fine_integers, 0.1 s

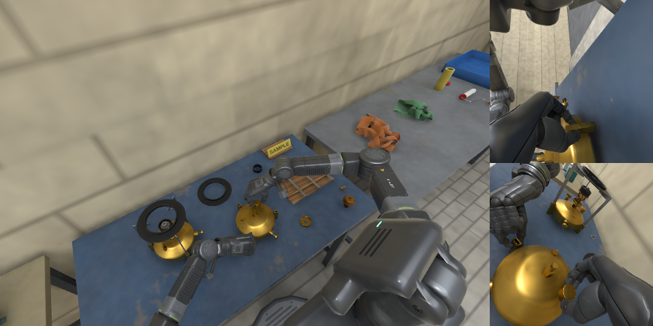R 489 -93 96, 1 0 -100, 47 88 0, 23, tips 14 27 124, 23 65 125, 7 65 125, -10 41 57, -22 41 52. L 380 18 48, 43 -57 -71, 76 65 -6, 0, tips 15 -37 125, 16 -58 125, 6 -45 63, -10 -42 56, -22 -42 51. Base. Camera 39 205 939, 59 -33 -74, -54 -84 -5
48887,-9279,9555,7542,30420,-14,2312,1412,2675,12416,2337,6479,12542,654,6495,12492,-982,4096,5710,-2167,4063,5217,37965,1848,4850,9818,21992,-4864,0,1521,-3737,12473,1584,-5840,12523,646,-4482,6273,-993,-4248,5578,-2196,-4201,5091,0,0,0

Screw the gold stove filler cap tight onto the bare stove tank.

48907,-9219,9591,12666,28706,-10,850,1680,3758,12134,2253,5951,12410,553,5988,12288,-986,4151,5646,-2134,4073,5209,37962,1833,4862,9818,21992,-4870,31,1625,-4864,12129,1774,-4658,12120,640,-4490,6288,-1004,-4268,5564,-2160,-4201,5079,-3,-12,1
